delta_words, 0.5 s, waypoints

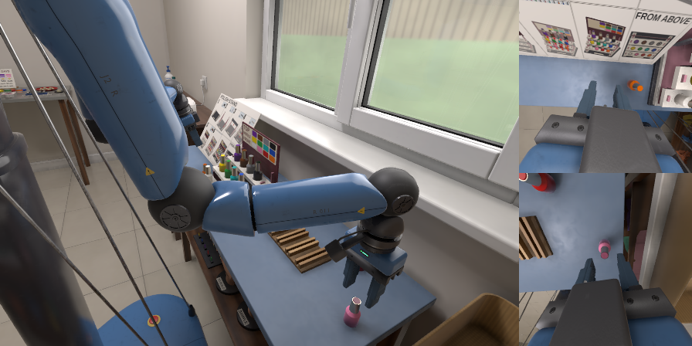R 211 433 352, 0 100 0, 56 0 -83, 42. L -244 402 1038, 32 94 13, 37 0 -93, 34. Base. Camera 535, 2 46 89, 100 -3 0

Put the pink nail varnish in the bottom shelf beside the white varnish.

R right 1 down 41 away 1 L right 0 B500500500
